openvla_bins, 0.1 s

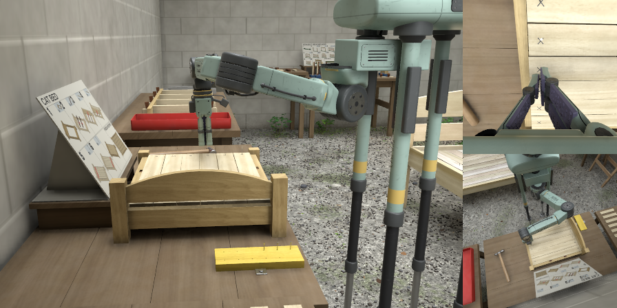R -88 -45 1505, 5 97 23, 8 23 -97, 2. Base. Camera 489, -1 -96 -26

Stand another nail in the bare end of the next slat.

128 132 130 128 128 128 0 128 128 128
